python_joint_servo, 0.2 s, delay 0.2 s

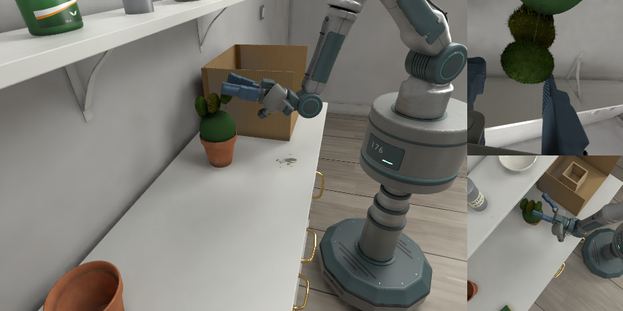R joints 9 41 121 16 -87 -4, 695 -170 282, 88 -41 25, 42 91 2, 90. Torso joints 237. Camera 994 545 563, -33 -76 -56, -90 43 -6
arm.servo_j([0.151, 0.709, 2.114, 0.280, -1.518, -0.071])
arm.gripper.move(0.090)
torso.move(0.237)

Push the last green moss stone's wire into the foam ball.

arm.servo_j([0.230, 0.648, 2.145, 0.205, -1.482, -0.054])
